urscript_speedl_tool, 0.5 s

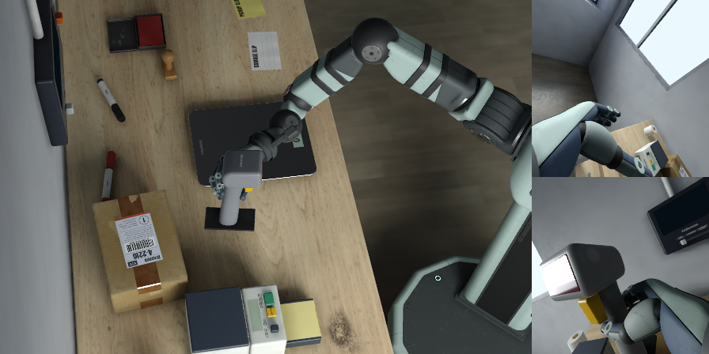R 16 1509 925, -9 17 -98, -99 -16 6, 29, tips 14 18 104, 17 59 105, 3 59 105, -11 58 102. L 538 1325 647, -95 19 23, 13 -44 89, 81, tips 13 10 103, 18 -89 104, 3 -89 105, -11 -90 102. Camera 2644, 5 84 54, 100 -6 0

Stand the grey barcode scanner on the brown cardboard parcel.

speedl(in_tool([-0.014, 0.201, 0.057, -0.63, -0.11, 0.10]), a=5) # right
rq_move(210) # right
set_thumb([0.000, 0.000, 0.000]) # right
set_index([0.000, 0.000, 0.000]) # right
set_middle([0.000, 0.000, 0.000]) # right
set_ring([0.000, 0.000, 0.000]) # right
speedl(in_tool([0.000, -0.001, 0.001, 0.00, 0.00, 0.00]), a=5) # left
rq_move(0) # left
set_thumb([0.000, 0.000, 0.000]) # left
set_index([0.000, 0.000, 0.000]) # left
set_middle([0.000, 0.000, 0.000]) # left
set_ring([0.000, 0.000, 0.000]) # left
